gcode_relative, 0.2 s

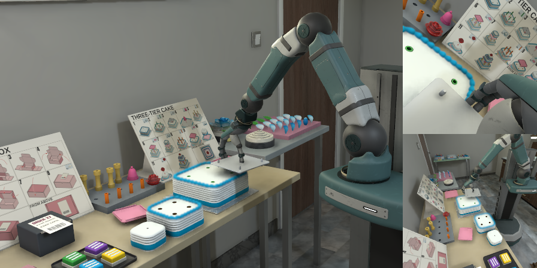R 136 -527 885, -4 8 -100, 15 -98 -9, 78, tips 15 0 124, 24 93 125, 6 93 125. Base. Camera 1081 849 1413, -49 -83 -25, -85 52 -5

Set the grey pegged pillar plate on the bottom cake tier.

G91 G1 X9.6 Y-4.0 Z-0.4 A-0.1 B0.1 C0.9 S62.7
